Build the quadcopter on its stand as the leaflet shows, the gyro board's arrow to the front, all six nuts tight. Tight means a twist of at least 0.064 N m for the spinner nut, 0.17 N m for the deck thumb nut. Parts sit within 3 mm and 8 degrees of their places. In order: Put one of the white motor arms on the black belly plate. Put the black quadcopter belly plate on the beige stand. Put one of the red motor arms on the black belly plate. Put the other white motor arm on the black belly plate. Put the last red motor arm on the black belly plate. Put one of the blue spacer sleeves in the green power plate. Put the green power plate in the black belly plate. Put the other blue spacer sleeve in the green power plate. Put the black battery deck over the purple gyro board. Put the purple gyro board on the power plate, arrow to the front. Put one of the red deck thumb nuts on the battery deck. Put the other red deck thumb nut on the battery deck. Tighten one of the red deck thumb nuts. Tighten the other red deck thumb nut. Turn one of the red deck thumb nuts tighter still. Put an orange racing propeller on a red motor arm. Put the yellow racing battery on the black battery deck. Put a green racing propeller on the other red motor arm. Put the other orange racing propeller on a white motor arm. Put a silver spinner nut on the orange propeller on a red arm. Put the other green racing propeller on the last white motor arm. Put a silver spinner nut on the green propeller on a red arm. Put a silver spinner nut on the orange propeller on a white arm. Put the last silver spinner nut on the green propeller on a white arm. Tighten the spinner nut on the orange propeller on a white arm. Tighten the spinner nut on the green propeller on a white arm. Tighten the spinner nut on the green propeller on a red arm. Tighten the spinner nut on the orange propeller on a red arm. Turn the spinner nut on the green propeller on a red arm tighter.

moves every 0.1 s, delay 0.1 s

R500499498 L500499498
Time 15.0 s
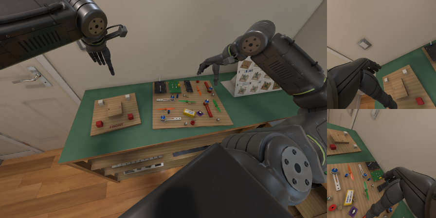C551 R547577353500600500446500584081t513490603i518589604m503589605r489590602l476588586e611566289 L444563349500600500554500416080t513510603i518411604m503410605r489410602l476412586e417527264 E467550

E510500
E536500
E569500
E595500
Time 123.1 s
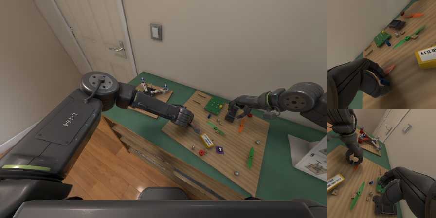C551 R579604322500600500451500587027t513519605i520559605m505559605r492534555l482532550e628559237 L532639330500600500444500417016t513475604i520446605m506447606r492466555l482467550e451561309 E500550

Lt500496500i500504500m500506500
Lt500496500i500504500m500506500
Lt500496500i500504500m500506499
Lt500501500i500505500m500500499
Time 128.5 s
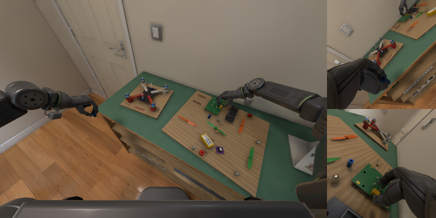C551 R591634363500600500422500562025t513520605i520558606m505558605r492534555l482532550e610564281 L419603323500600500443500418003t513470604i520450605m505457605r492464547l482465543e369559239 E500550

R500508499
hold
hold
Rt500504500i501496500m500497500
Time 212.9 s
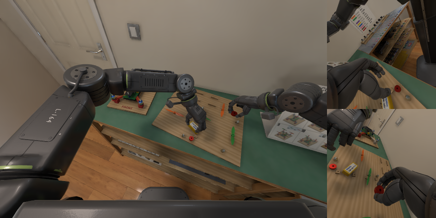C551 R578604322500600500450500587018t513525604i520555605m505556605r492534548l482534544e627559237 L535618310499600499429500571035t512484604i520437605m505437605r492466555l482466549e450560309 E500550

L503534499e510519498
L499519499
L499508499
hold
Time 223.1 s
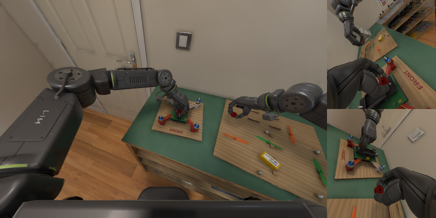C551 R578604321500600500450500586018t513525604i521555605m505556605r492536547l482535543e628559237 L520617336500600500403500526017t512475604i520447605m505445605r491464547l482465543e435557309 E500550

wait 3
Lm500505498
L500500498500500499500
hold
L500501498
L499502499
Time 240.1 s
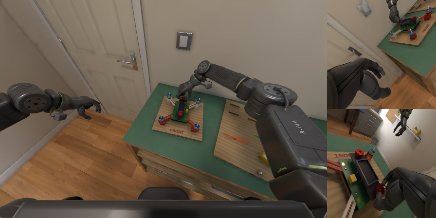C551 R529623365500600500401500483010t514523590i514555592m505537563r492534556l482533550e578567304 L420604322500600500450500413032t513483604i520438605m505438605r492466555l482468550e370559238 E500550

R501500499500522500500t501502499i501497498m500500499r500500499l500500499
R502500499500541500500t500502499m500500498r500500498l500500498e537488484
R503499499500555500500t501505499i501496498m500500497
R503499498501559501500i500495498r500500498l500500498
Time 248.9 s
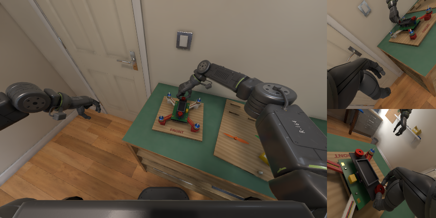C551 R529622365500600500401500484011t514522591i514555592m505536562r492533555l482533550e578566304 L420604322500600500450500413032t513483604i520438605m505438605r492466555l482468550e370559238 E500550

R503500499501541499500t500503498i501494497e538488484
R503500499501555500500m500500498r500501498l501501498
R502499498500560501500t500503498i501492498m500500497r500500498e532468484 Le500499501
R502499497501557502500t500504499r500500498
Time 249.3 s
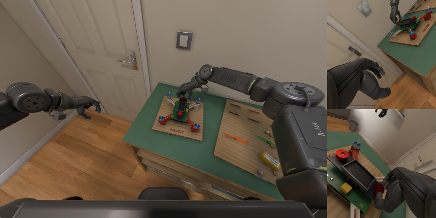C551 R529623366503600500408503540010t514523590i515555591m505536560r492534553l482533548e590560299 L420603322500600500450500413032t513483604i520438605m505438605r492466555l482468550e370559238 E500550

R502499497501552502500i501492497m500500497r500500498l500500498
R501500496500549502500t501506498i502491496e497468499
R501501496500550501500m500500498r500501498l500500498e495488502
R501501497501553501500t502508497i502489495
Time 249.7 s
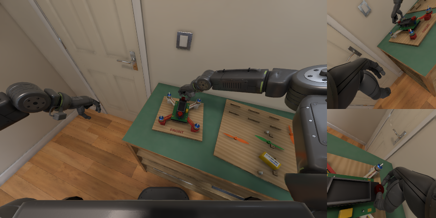C551 R530623365501600498455502589009t513524590i515555592m505536557r492534551l482534546e591549297 L420604322500600500450500413032t513483604i520438605m505438605r492466555l482468550e370559238 E500550

R501500498502557500500i502488495m500501498r500501498
R500500498502560500500e475506514
R500500498501562500500t501510496i502487494l500501499e464503518
R500501498501562500500e453496520
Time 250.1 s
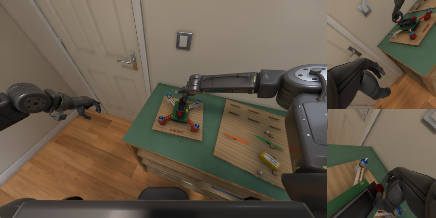C551 R530623365499600499516501599010t514524590i515555592m505537556r492535550l482534545e585550301 L420604322500600500450500413032t513483604i520438605m505438605r492466555l482468550e370559238 E500550

R500501498500562499500t501511496i502486493m500500499r499501499l500501499e442485519
R500501498500558498500t501508497i502489495e437479515
R500500499501539498500t500502499i500497499r500499500e450483510
R500500500501515499500t500499500i500501500m500500501r501499501l500499501
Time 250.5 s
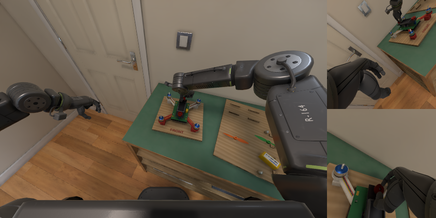C551 R530623364499600499573501568010t514524590i514555592m505537555r491535549l482535544e567544307 L420604322500600500450500413032t513483604i520438605m505438605r492466555l482468550e370559239 E500550

R501500500501483499500t500498500m500500501e504489497
R502501500500459500500t501497500i500502500e530495492
R502501499500444500500t501497500i500503500e547505488
R502499499500439500500t500495501i500506500m500500501r500500501l500500501e556516484
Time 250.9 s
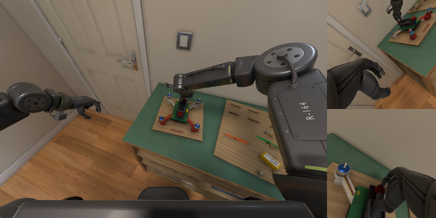C551 R530623365500600499537501593015t514520590i514558592m505537556r492535550l482534545e574542304 L420604322500600500450500413032t513483604i520438605m505438605r492466555l482468550e370559238 E500550

R502499500500437500500t499495501m500499504r499500502
R502499500501438500500t500498500i500503499m500500505l500500502
R501499500501441501500i499500499m500500504l500500502e531511486
R501499500500444501500t500501500m500500503r500500502
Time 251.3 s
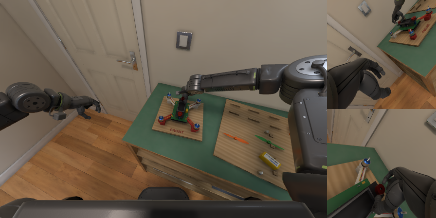C551 R529623365501600499474502596020t514517590i514561591m505537560r491534552l482534547e588546299 L420603322500600500450500413032t513483604i520438605m505438605r492466555l482468550e370559238 E500550

R501498501501447501500l500500501
R500498502501449502500r500500502l500500501e512535496
R500498502501449502500r500500502l500500501
R501499500500445502500
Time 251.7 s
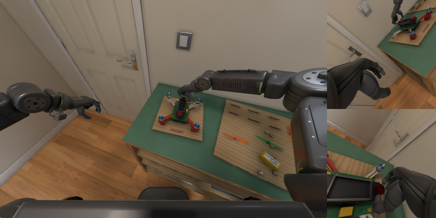C551 R529623365502600499422502563019t514518590i514561591m505537562r492534554l481534549e592556298 L420604322500600500450500413032t513483604i520438605m505438605r492466555l482468550e370559238 E500550

R501499499500441502500
R499500498500438502500r500499501l501500501e460526519
R498499498500443502500
R498498498500462502500
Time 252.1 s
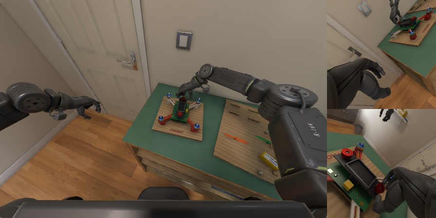C551 R529623365500600500400500490019t514518590i514561591m505537562r492534556l482534550e582566302 L420604322500600500450500413032t513483604i520438605m505438605r492466555l482468550e370559238 E500550

Rl500499500
R500499497500494500500
Rl500499500
R501500498
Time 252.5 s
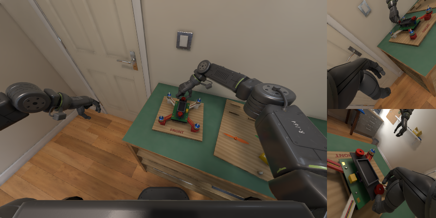C551 R529622365500600500402500481019t514518590i514561591m505537562r492533556l482533550e578567304 L420604322500600500450500413032t513483604i520438605m505438605r492466555l482468550e370559238 E500550

hold
Rt501504500i501496500
R501500499500501500500t501505500i501495500
R501500499500502500500
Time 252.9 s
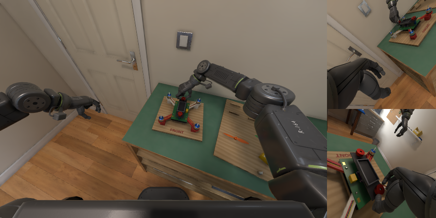C551 R529623365500600500402500481013t514521591i515557591m505537562r492533556l482533550e577567304 L420604322500600500450500413032t513483604i520438605m505438605r492466555l482468550e370559238 E500550

Ri500495500
R501499499500502500500i500495500
Rt500498500i500499500
R502499499500508500500t500504498i501495497m500500499r500501499l500500499
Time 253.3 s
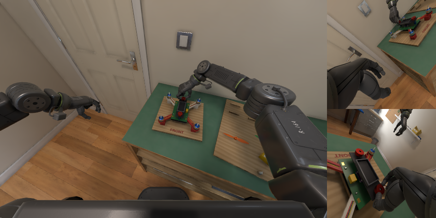C551 R529623365500600500401500484012t514521591i514555592m505537562r492533556l482533550e578567304 L420604322500600500450500413032t513483604i520438605m505438605r492466555l482468550e370559238 E500550

R502500499500526499500t501511495i502490494m500500497r500500497l501500498e525492490
R503500499500545499500t501514494i503487493
R503499499501557500500t501513495m500500497l501500498
R503500498501560501500t501515494i502485493m500500497r500500498l500500498e530468485 Le501499502
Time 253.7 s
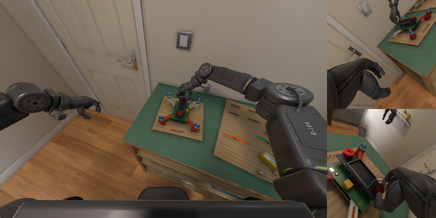C551 R529623366503600500406503535010t514523590i517554591m505537558r492533553l483533547e588563300 L420604322500600500450500413032t513483604i520438605m505438605r492466555l482468550e370559238 E500550

R502500497501556502500r500500498
R501500497501551502500m500500497r500500498l500500498
R501501497500549502500r500500498e496472500
R501501497500550501500e495491502
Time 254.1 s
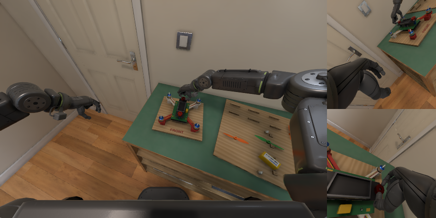C551 R530623365501600499445502584010t514523591i515554591m506537555r492533550l482533545e592549298 L420604322500600500450500413032t513483604i520438605m505438605r492466555l482468550e370559238 E500550

R501500498501554501500m500500498r500500498l500501498
R501500498501558500500
R501500498502561500500
R500500498501562500500t503514493m500501499r500501499l500501499e461501519
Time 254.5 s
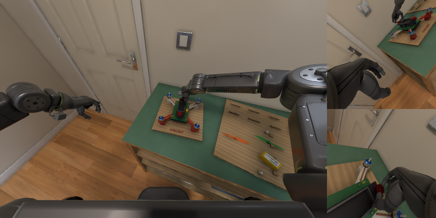C551 R530622365500600499502501600010t514523591i515554591m506537554r492533549l482534544e587550300 L420603322500600500450500413032t513483604i520438605m505438605r492466555l482468550e370559238 E500550

R499501498501562499500e449490520
R499501498500562499500e437480519
R499500498500554498500t501509496i501491496e438478514
R500500499500535498500t500502500i500498500
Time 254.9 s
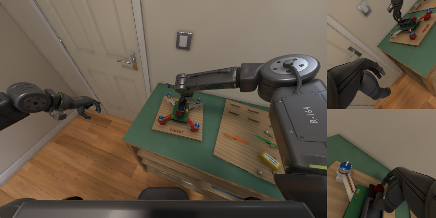C550 R530623365499600499568501574010t514523591i515554591m505538553r492534548l482534543e569545307 L420604322500600500450500413032t513483604i520438605m505438605r492466555l482468550e370559239 E500550

R500500500500508499500t499499500i500501500
R501500500500478500500t500498500i500501500e511492496
R501501500500455500500t500497500i500502500e534497491
R501500499500442500500t500497500i500503500e550509487
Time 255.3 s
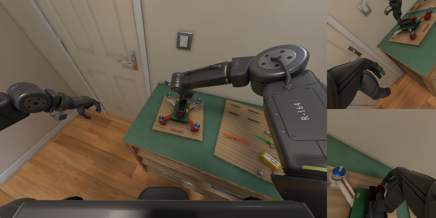C551 R530623365500600499559501581013t514521590i514556592m505538553r492534548l482534543e570542305 L420604322500600500450500413032t513483604i520438605m505438605r492466555l482468550e370559238 E500550

R501499499500438500500t500495500i500506500m500499503r500500502l500500501
R502499499501437500500i499505500m500500505l500499503
R501498500501438501500t500498500i499503500m500500505r500500504e538510484
R501499499500442501500m500500505l501499505
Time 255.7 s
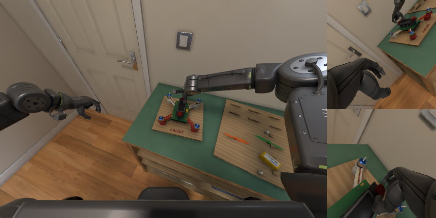C551 R529623365501600499488502599020t513517590i514561592m505537557r492534550l482534545e586546300 L420604322500600500450500413032t513483604i520438605m505438605r492466555l482468550e370559238 E500550

R501498500500446501500t500501500m500499504
R501498501501450501500m500499504r500500502e514518494
R500498502502451502500
R500498501501450502500r500500502l500500501
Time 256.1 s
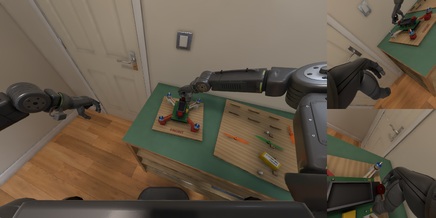C551 R529623365502600499432502574019t513517590i514561592m505536562r492534553l482533549e592551298 L420603322500600500450500413032t513483604i520438605m505438605r492466555l482468550e370559238 E500550

R500499500500446502500
R500499500500441502500r500500502
R499500499500438502500
R498499498500443502500e451517521
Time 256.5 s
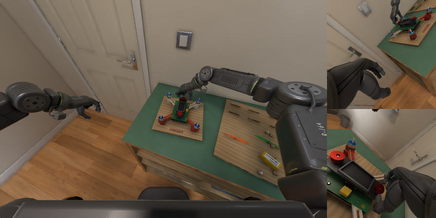C551 R529623366501600500400501506019t513518590i514561592m505536562r492534556l482533550e586565301 L420603322500600500450500413032t513483604i520438605m505438605r492466555l482468550e369559238 E500550

R498499497500462502500
hold
R501499498500494500500
hold
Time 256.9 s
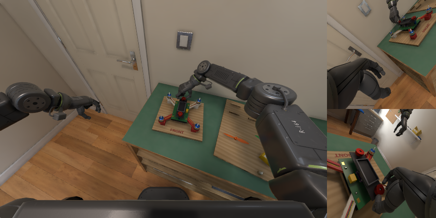C551 R529623365500600500402500481019t513518590i514561592m505536562r492534556l482533550e578567304 L420604322500600500450500413032t513483604i520438605m505438605r492466555l482468550e370559238 E500550

hold
hold
R501499499500501500500t501504500i501496500
Rt501505500i501495500
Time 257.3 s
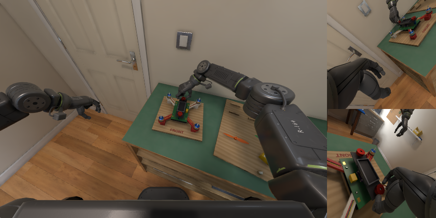C551 R529623365500600500402500481018t514518590i514561592m505536562r492534556l482533550e577567304 L420604322500600500450500413032t513483604i520438605m505438605r492466555l482468550e370559238 E500550

R501499499500502500500i501495500
Ri500495500
R501499499500502499500t500498500i500495500
R501499498500505500500t500499499i500498499
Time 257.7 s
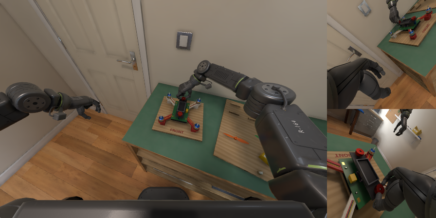C551 R529623365500600500401500483012t514521591i514555592m505536562r492534556l482533550e577566304 L420604322500600500450500413032t513483604i520438605m505438605r492466555l482468550e370559238 E500550

R501500499501522500500t500506497i501493496m500500498r500500498l500500499
R502500499501541500500t501513495i502488493m500500497l500500498e538489484
R503499499501555500500r500500497
R503499498500560501500t501513496i502488495m500500497l501500498
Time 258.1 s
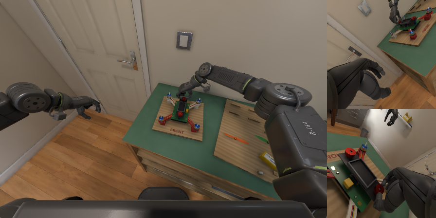C551 R529623366502600500405502531010t514523590i515554591m506536560r492534553l482533548e588563300 L420604322500600500450500413032t513483604i520438605m505438605r492466555l482468550e370559238 E500550

R501500498500556502500t502513495i503487494m500500497r500500498l501500498e515458491
R501500497501550502500t502514494i503486493r500500498
R501501497500546501500m500500497r499500498l500500498e490456501
R500501496499546501500e492479502
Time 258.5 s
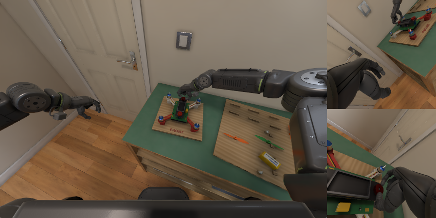C551 R529622366501600500435501576009t513523590i518554591m506536557r492534551l483533546e590548298 L420603322500600500450500413032t513483604i520438605m505438605r492466555l482468550e369559238 E500550

R500501496500548500500m500500497r500500498l500500498e495500503
R500501497501552500500
R500501497502557500500t505513494m500501498r500501498l500501498
R499501498502560500500e470508516
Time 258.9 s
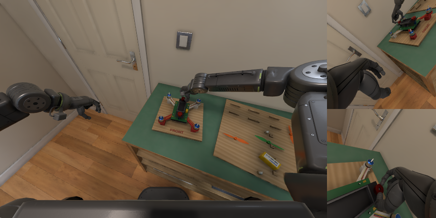C551 R530623365500600499500501600009t513524590i518554591m506537553r492534549l482534544e588548300 L420604322500600500450500413032t513483604i520438605m505438605r492466555l482468550e369559238 E500550

R499501498501562499500e458502519
R498501498500562499500e448494519
R498502498500561499500t504512494r500501499l500501500e438486517
R498501499500547499500t502506498i499493498e446486512
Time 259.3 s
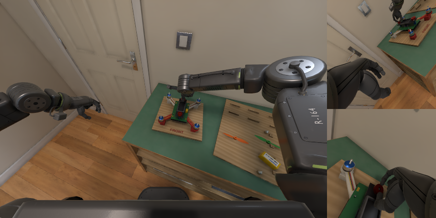C550 R530623365499600499560502580010t513524590i518554591m506537553r492535548l482534543e573546306 L420604322500600500450500413032t513483604i520438605m505438605r492466555l482468550e370559239 E500550

Rt500499500i500500501r500499500l500499500e464488506
R500501500500495499500i500501500r500499501l500499500
R501501500500467499500t501498500i501502500
R501501500500448500500t500497500i500503500e543502489
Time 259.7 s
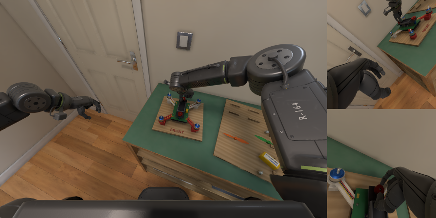C551 R530623365500600499565501576011t513523590i518556592m506537553r492534548l482534543e568542306 L420604322500600500450500413032t513483604i520438605m505438605r492466555l482468550e370559238 E500550

R502500499500440500500t499495501i500504500e555514485
R502499499501438500500t500494501i498505500m500499504r500500502l500500502
R502499500501437500500t501497500m500500505l500499503
R501499500501439501500i498502500m500500505r500501504l501499505e534510485
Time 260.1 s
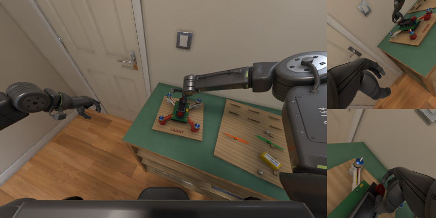C551 R529623365501600499499501600019t513517591i516561592m506537556r492534550l482534545e584545301 L420603322500600500450500413032t513483604i520438605m505438605r492466555l482468550e369559238 E500550

R501499500500443501500t501501500i498500500m500500505r500500503
R501498501501447501500m500500504r500500503l501500503
R501498502501450501500m500500503
R500498502501451502500i499500500r500500502l500500501
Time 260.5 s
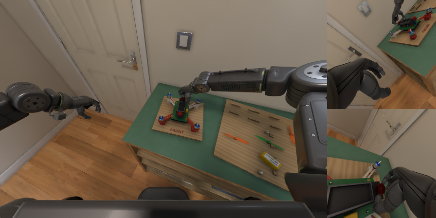C551 R529623365502600498438503578019t513517591i514561592m506537561r492534554l482533549e591549298 L420603322500600500450500413032t513483604i520438605m505438605r492466555l482468550e370559238 E500550

R500498501501448502500m500500501l500500501
R500499499500443502500
R500499499500439502500e470533514
R499499498500438502500
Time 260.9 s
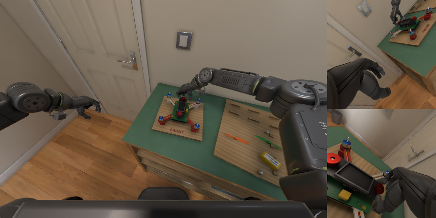C551 R529623365502600499403502524019t514518591i514561592m506537562r492534555l482533550e588563300 L420603322500600500450500413032t513483604i520438605m505438605r492466555l482468550e369559238 E500550

R498499498500452502500
R498499497500472502500
hold
hold
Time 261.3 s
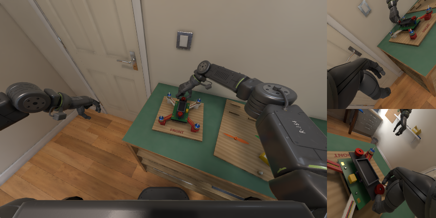C551 R529623365500600500402500481019t514518591i514561592m506537562r492534555l482533550e578567304 L420604322500600500450500413032t513483604i520438605m505438605r492466555l482468550e370559238 E500550

hold
R501500499500501499500t500501500i500499500
R501500500t501505500i501495500
R501499500500502499500
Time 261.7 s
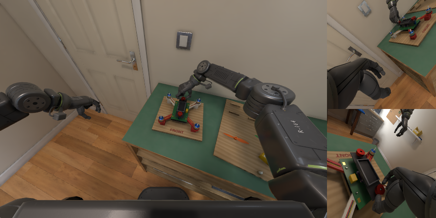C551 R529623365500600500402500482017t514519591i514559592m506537562r492534555l482533550e577567304 L420604322500600500450500413032t513483604i520438605m505438605r492466555l482468550e370559238 E500550

R501499499i501495500
R501499498500502500500t500502500i500495500
R501499498501505500500i500499500
R502500499501522500500t500502498i501495497m500500499e523494491
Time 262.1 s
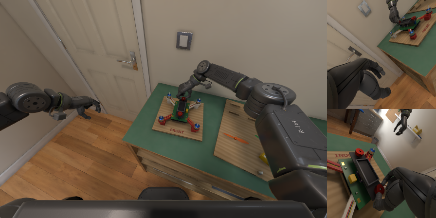C551 R529623365501600500401501485011t514522591i514555592m506537562r492534555l482533550e578566304 L420604322500600500450500413032t513483604i520438605m505438605r492466555l482468550e370559238 E500550

R503500499500542500500t501508496i502490495m500500497r500500498l500500498
R503500499500556500500t502513494i503486493
R503499498500561501500m500500497r500500498l501500498e531467485 Le500499501
R502499497501557502500t502515494i502485493m500500497r500500498l501500498
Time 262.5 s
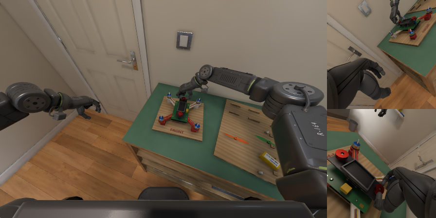C551 R529623366503600499409503541010t514523590i517554591m506537559r492534553l482533548e590560299 L420604322500600500450500413032t513483604i520438605m505438605r492466555l482468550e370559238 E500550

R501500497501552502500r500500498
R501500496500548501500i500485492m500500497r500500498l500500498e492463501
R500501496500548501500r500500498l500500498e493483502
R500501497501551501500e493500504
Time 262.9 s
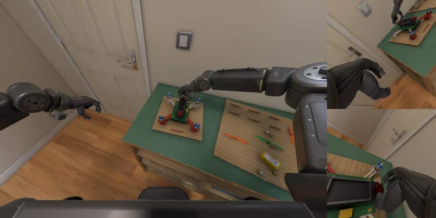C551 R530623365501600498449502586010t513523591i516554592m506537556r492534551l483533546e590547298 L420604322500600500450500413032t513483604i520438605m505438605r492466555l482468550e370559238 E500550

R500500497501555500500m500500498r500500498l500500498
R500500498501559500500
R500500498501562500500e466504517
R500500498501563499500t503515493m500501499r499501498l500501499e456500519
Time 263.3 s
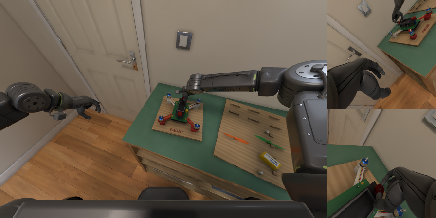C551 R530623365499600498515502599010t514523591i516554592m506537554r492534549l482533544e584549301 L420603322500600500450500413032t513483604i520438605m505438605r492466555l482468550e369559238 E500550

R499501498501563499500e445493519
R499501498500561498500t502512495i501487494e437487516
R499500499501544499500t501505498i500495498r500500501e450487510
R500500499501521499500t500499500i501500500m500499501l500499501
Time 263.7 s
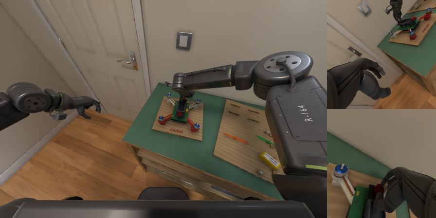C551 R530623365499600499575501567010t514523591i515554592m506538553r491535548l482534543e567545307 L420604322500600500450500413032t513483604i520438605m505438605r492466555l482468550e370559239 E500550

R501500500500489499500t500498500i501501500r501499501
R502500500500462499500t500497500i500502500
R501500500500445500500t500497500i500503500e543500489
R501500499500439500500t499494501i499506500r500500501e553510485
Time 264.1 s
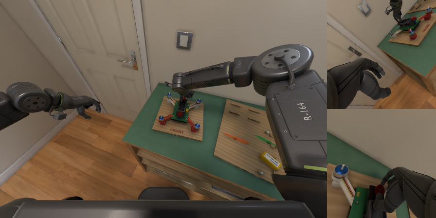C551 R530623365500600499543501590015t514520590i516557592m506537554r492534549l482533544e572543305 L420604322500600500450500413032t513483604i520438605m505438605r492466555l482468550e370559238 E500550

R501499499500437500500t500495500m500500504r500500502l500500502
R502499499501437501500t500498500i498503499m500500505r499501504l501500503
R501499500501439501500m500499506r499500503l501499503e534511485
R501499500500443501500t500502500m500500505r499500503l500501503
